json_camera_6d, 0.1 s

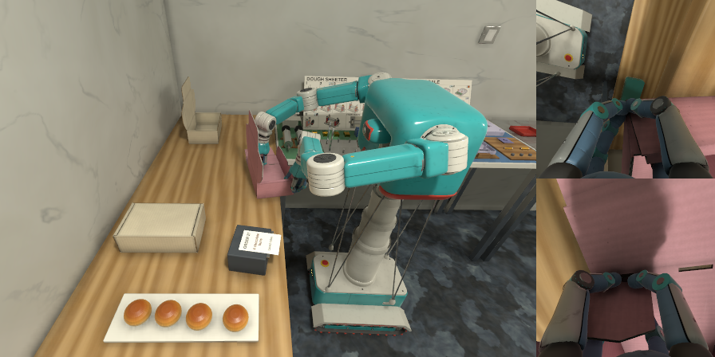R -49 -61 1240, -18 81 56, 70 51 -51, 15, tips 0 -16 121, 13 0 121, 0 12 121, -14 0 122. L 107 45 1083, -18 83 53, -48 40 -78, 3, tips 0 9 121, 3 0 121, 0 -8 120, -21 0 120. Base. Camera 692, 3 -81 -59
{"right": {"position": [-0.049, -0.061, 1.240], "rotation": [0.695, -0.296, 0.655, 0.696, 0.505, -0.510], "gripper": 0.015, "thumb": [0.000, -0.016, 0.121], "index": [0.013, 0.000, 0.121], "middle": [0.000, 0.012, 0.121], "ring": [-0.014, 0.000, 0.122]}, "left": {"position": [0.107, 0.045, 1.083], "rotation": [0.856, 0.399, -0.329, -0.484, 0.397, -0.780], "gripper": 0.003, "thumb": [0.000, 0.009, 0.121], "index": [0.003, 0.000, 0.121], "middle": [0.000, -0.008, 0.120], "ring": [-0.021, 0.000, 0.120]}, "base": [0.000, 0.000, 0.000]}

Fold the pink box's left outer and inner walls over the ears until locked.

{"right": {"position": [-0.047, -0.068, 1.236], "rotation": [0.694, -0.316, 0.647, 0.704, 0.486, -0.518], "gripper": 0.036, "thumb": [0.000, -0.023, 0.123], "index": [0.025, 0.000, 0.123], "middle": [0.000, 0.026, 0.123], "ring": [-0.019, 0.000, 0.122]}, "left": {"position": [0.107, 0.045, 1.084], "rotation": [0.855, 0.401, -0.329, -0.486, 0.397, -0.778], "gripper": 0.000, "thumb": [0.001, 0.003, 0.119], "index": [-0.007, 0.000, 0.116], "middle": [0.000, -0.002, 0.117], "ring": [-0.020, 0.000, 0.119]}, "base": [0.000, 0.000, 0.000]}
